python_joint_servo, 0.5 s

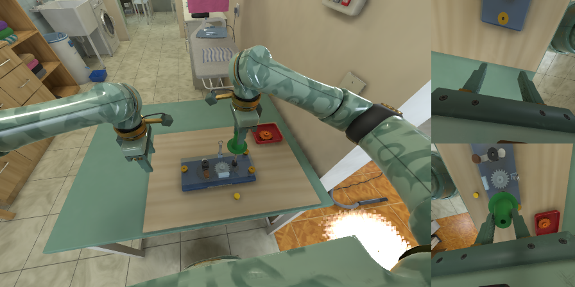R joints 73 33 -64 109 128 -138 33, 442 -143 233, 1 0 -100, 100 -3 1, 32. L joints 87 36 -89 109 117 -108 15, 432 137 192, -1 0 -100, -100 3 1, 60. Torso joints 372. Base. Head -10 51. Camera 129 -13 603, 62 -11 -78, -18 -98 0
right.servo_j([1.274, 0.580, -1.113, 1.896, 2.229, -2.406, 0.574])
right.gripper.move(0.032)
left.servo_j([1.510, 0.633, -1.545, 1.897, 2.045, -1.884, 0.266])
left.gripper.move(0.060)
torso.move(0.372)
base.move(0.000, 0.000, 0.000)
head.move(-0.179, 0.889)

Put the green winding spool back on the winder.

right.servo_j([1.248, 0.581, -1.107, 1.897, 2.199, -2.398, 0.559])
right.gripper.move(0.026)
head.move(-0.180, 0.889)
